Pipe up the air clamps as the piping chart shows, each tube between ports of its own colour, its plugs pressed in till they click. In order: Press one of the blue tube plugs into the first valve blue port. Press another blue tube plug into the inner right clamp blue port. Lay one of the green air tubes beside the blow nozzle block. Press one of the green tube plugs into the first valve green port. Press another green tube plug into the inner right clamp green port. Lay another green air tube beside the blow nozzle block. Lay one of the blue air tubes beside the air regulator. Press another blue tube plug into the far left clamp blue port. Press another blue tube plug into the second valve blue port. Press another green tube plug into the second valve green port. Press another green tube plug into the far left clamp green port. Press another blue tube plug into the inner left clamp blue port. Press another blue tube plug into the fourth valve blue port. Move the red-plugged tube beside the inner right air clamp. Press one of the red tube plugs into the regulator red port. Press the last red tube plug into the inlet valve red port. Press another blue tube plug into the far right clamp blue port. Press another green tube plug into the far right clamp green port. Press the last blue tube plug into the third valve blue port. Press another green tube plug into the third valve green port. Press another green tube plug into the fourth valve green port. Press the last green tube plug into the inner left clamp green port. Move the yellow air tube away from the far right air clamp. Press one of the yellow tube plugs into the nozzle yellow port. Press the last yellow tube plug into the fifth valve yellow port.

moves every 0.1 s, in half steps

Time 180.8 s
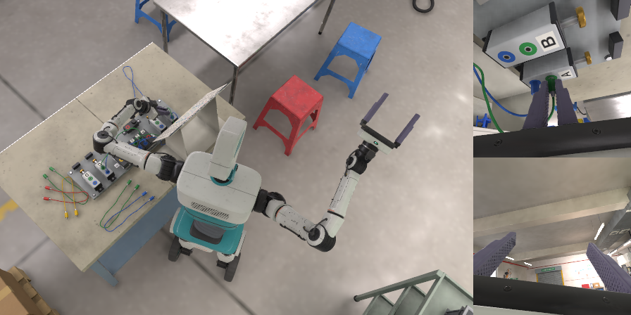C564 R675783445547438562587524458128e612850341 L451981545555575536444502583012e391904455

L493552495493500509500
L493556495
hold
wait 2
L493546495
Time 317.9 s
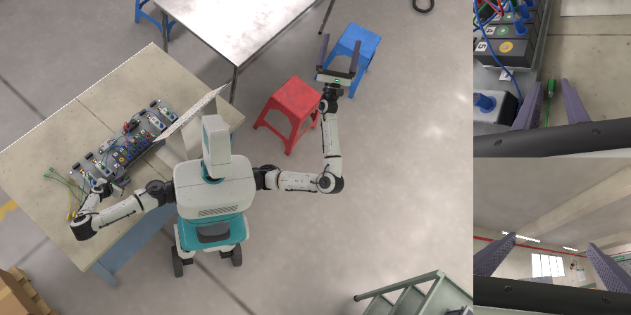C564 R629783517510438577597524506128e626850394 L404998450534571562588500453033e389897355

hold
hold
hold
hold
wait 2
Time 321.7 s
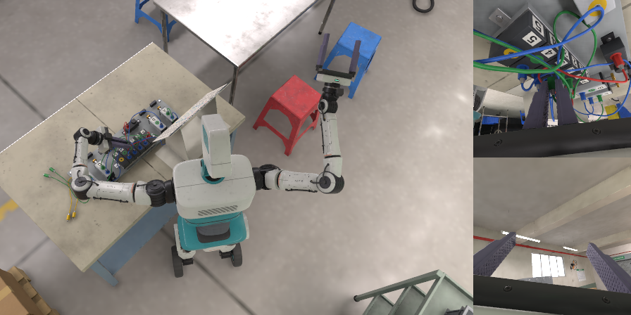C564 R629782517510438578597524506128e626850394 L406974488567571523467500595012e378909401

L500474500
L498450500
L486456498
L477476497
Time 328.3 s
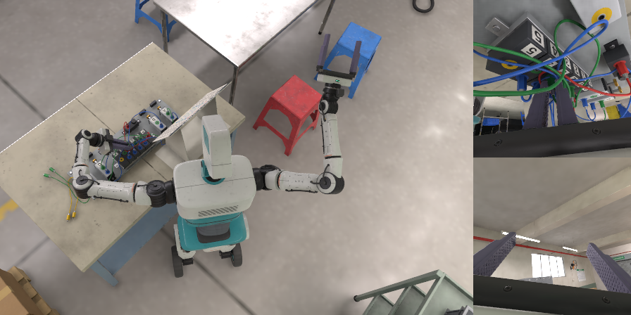C564 R630782517510438577597524506128e626850394 L406980488566571522468500595012e378910403

L494542499497498508500
L492548499
hold
hold
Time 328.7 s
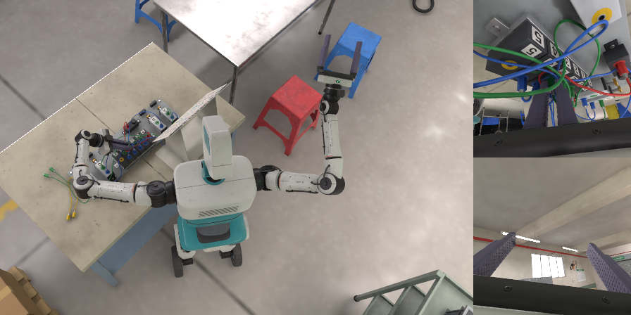C564 R630783516510437577597524506128e626850394 L406980488567571523468499595012e378910403

hold
L494550499492498517500
L496550499491498521500
L496550499491500523500
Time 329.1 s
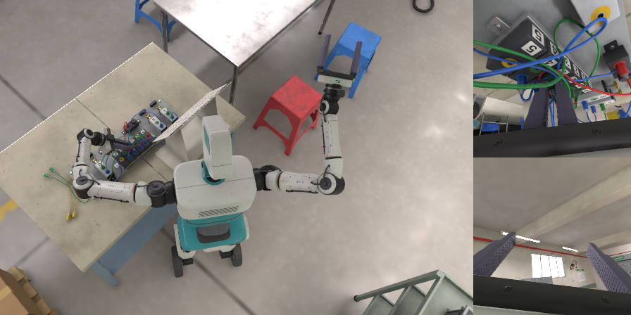C564 R630783516510437577597524506128e626850394 L406980488562575522468500595012e378910403

L496548499493500521500
hold
L494548499495498511500
hold
hold
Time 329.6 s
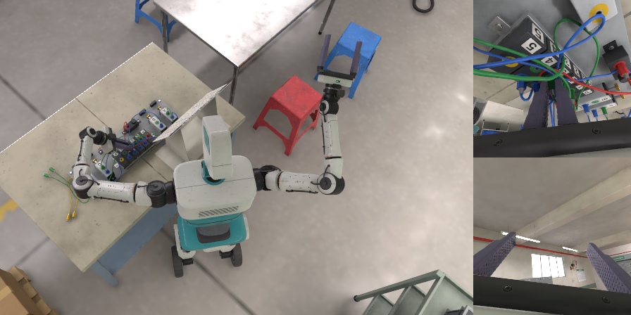C564 R630782516510437577597524506128e626850394 L406980488559578521468499595012e378909403

L492548499492498503500
L490548499491498495500
L490548499491498491500
L488548499491498493500
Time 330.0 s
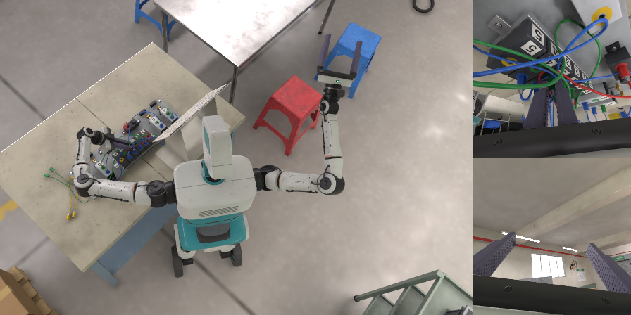C564 R630783516510437577597524506128e626850394 L406980488565573519468504595012e379911406

L490548499492498501500
L490548499
hold
hold
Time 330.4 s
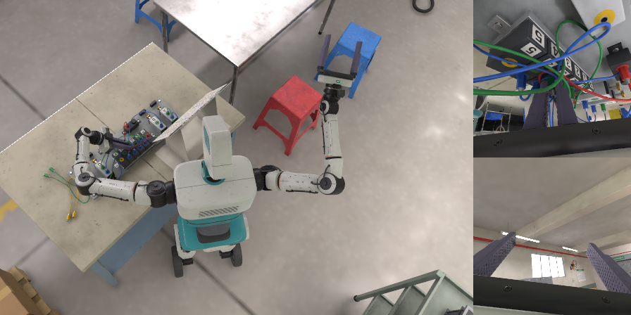C564 R630782516510437577597524506128e626850394 L406980488568571518468507595012e379912408

L490548497500498504500
L487548496506498501500
L487546496510498501500
L487546496508498501500
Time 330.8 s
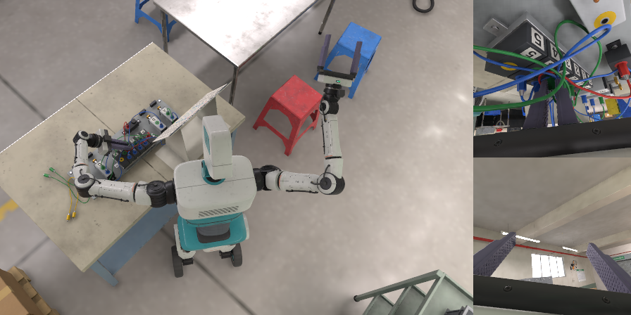C564 R630782516510437577597524506128e626850394 L406980488572565523468501595012e379913405

L487546496504498503500
hold
hold
hold
L490548497496496517500
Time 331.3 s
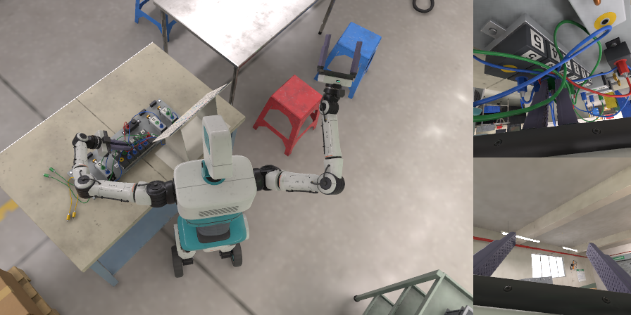C564 R630783516510437577597524506128e626850394 L406980488574563525469499595012e379913405

L492548497499496524500
L491548495499498528500
L491548495499498526500
L491548495498498520500
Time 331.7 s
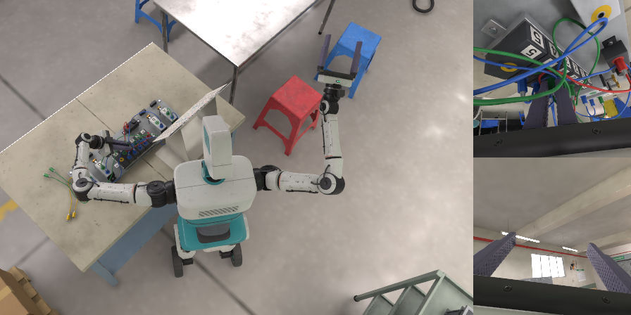C564 R630783516510437577597524506128e626850394 L406980488566570528468493594012e378910400

hold
hold
hold
L488548497491498507500
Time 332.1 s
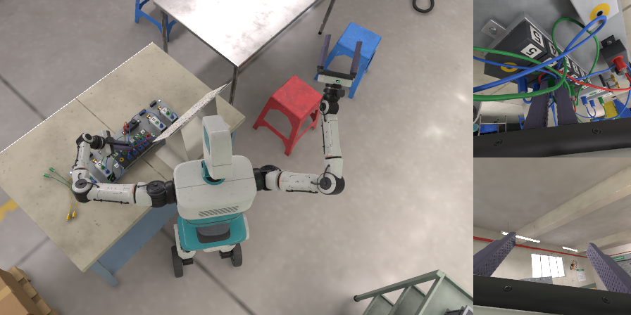C564 R630782516510437577597524506128e626850394 L407980488565571528468492594012e378910399

L488550497487498508500e501502524
L488550499485498508500e503504522
L488552499485498508500e503508522
hold
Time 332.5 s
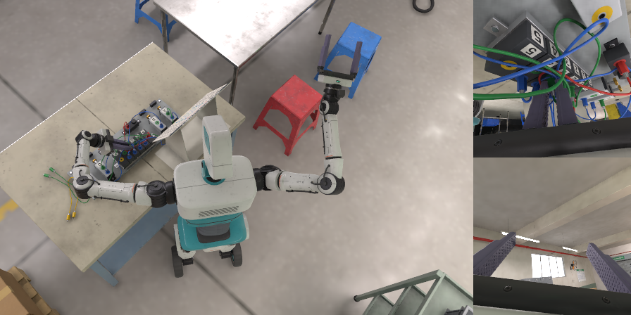C564 R630783516510437577597524506128e626850394 L406980488567571523468499595012e378910403

hold
L488552497493498511500
hold
hold
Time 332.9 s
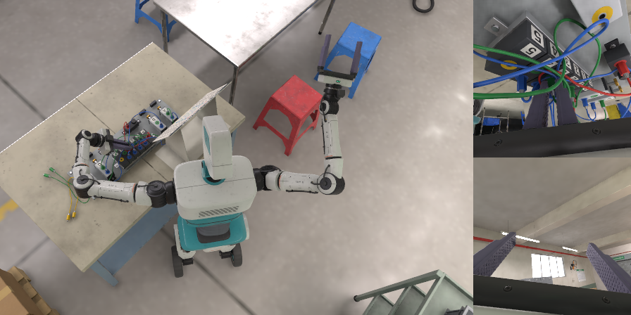C564 R630782516510437577597524506128e626850394 L406980488567571523468499595012e378910404

L490528497497498506500
L492508499498498502500
L494504499
hold
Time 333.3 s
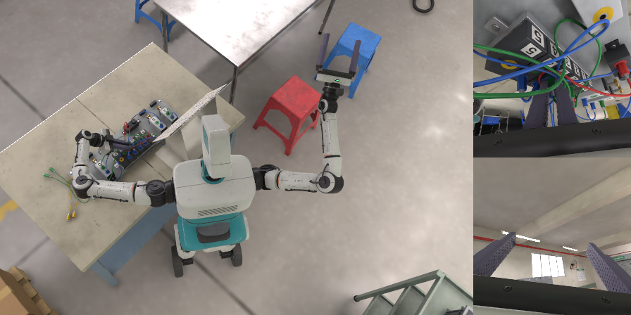C564 R629782518510438578597524506128e626850395 L406980488567571523468500595012e378910403

hold
hold
L494502499
L494498499500500500500
L494488499
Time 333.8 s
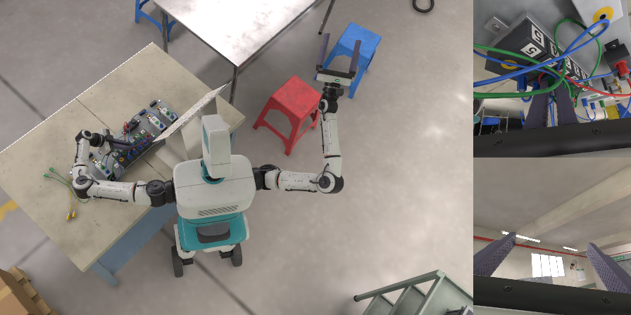C564 R629782518510438578597524506128e626850394 L406980488567571523468500595012e378910403

L492480499
L483478496
L475478491
L480480486
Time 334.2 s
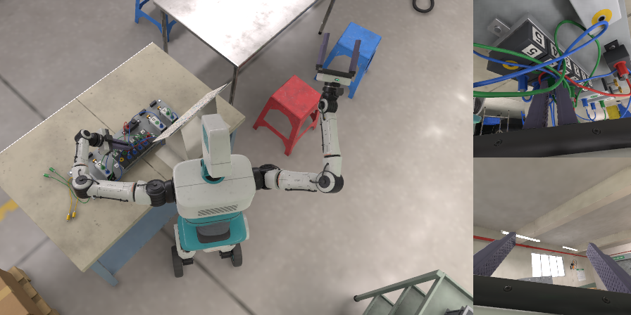C564 R629782518510438578597524506128e626850394 L405980487567571522468500595012e378910402

L490482483
L500482484
L508482485
L515482490
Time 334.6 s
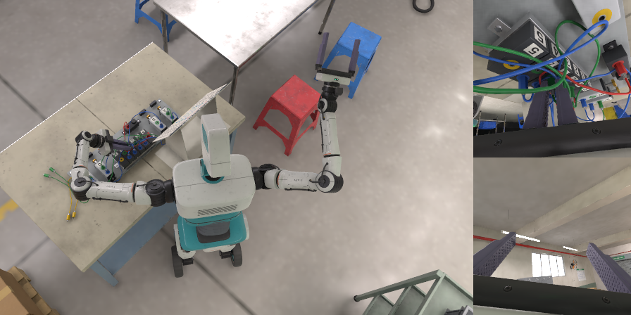C564 R628782518510438578597523506128e626850394 L406980487564572525466498594012e378909399

L520482496
L521482504
L519482510
L514482514
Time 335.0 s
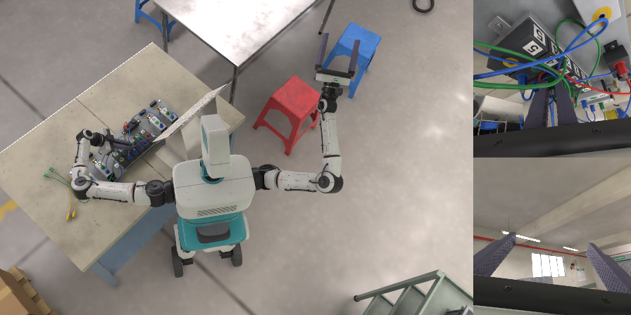C564 R628782518510438578597523506128e626850394 L406979488564573522467500594012e378909401

R508502497 L508484519
R506502499 L498484520
L490484519
R500502504 L483484512
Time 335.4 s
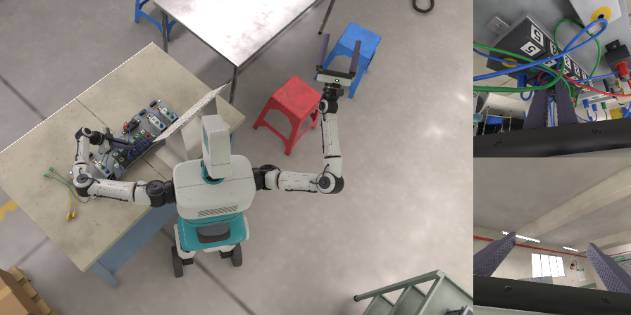C564 R629782517510438578597524506128e626850394 L406979488567572519470503595012e379910405

L479484507
L478484499
L479484494
L490484497
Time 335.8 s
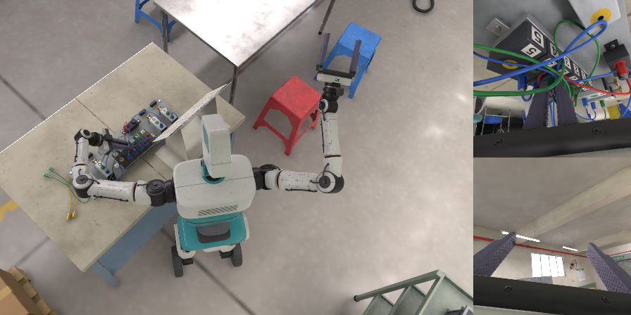C564 R629783518510438578597524506128e626850394 L405979488567571522469501595012e378910403

R496500497 L498484500
R498500496 L500484500
R501500496 L500484502
hold
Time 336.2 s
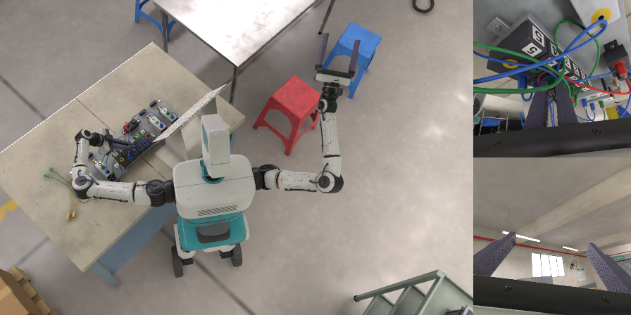C564 R629783518510438578597523506128e626850394 L406979488566572522468500595012e378910402

hold
L502484502
L506484503
L506488503
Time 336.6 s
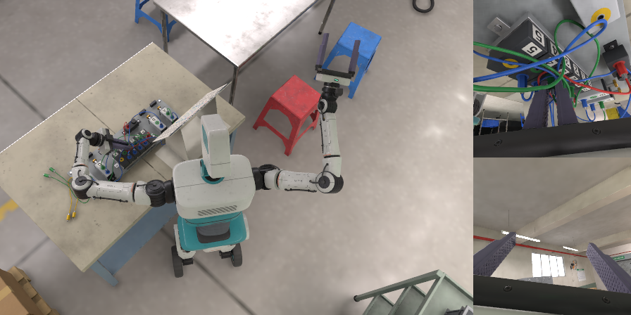C564 R628782518510438578597523506128e626850394 L406979488565573522467500595012e378910402

L506494503
L506502501502500498500
L504508501
L504510501
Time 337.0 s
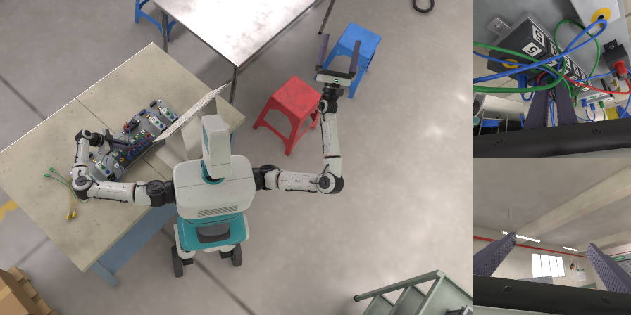C564 R629782517510438577597524506128e626850394 L406979488566572523467500595012e378910402

hold
hold
L506516503498500500500
L504522501498500502500
L504526501
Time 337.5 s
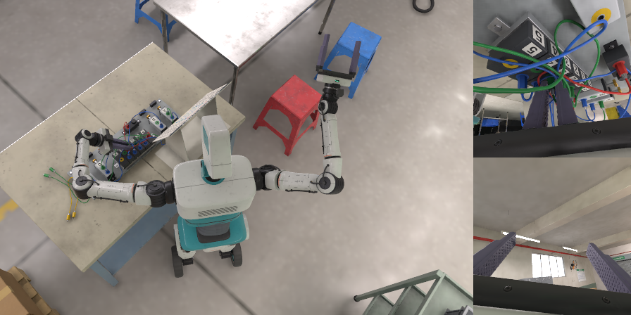C564 R629782517510438577597524506128e626850394 L406979488566572523467500595012e378910403

R499500506 L504532501
hold
hold
hold
L502538502497500506500
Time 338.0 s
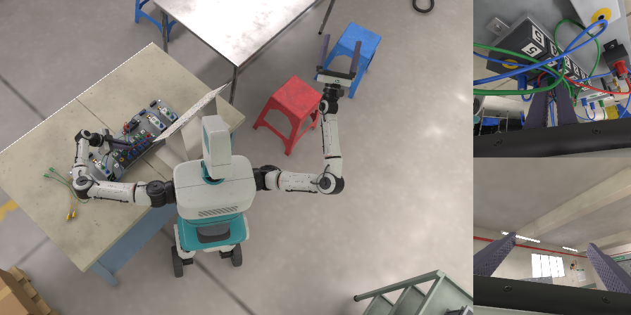C564 R629782517510437577597524506128e626850394 L406979488566571523468500595012e378911403

L502542502
L502548500497500508500
L500552500
hold
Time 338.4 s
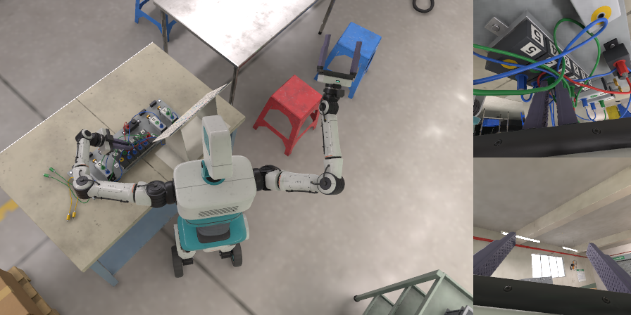C564 R630782516510437577597524506128e626850394 L406980488566571523468499595012e378911403

hold
L498550500495498509500
hold
hold
